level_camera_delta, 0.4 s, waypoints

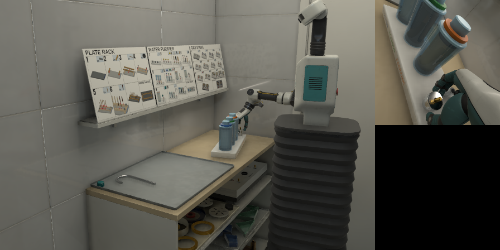R 343 574 2249, 0 100 0, -92 0 -39, 40, tips 15 19 124, 24 74 126, 6 74 126, -10 41 66, -22 39 59. Base. Camera 654, 0 24 97, 100 0 0

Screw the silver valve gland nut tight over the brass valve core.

R497500500500451501491t500506500i499494499m500496499r500500500l500500499
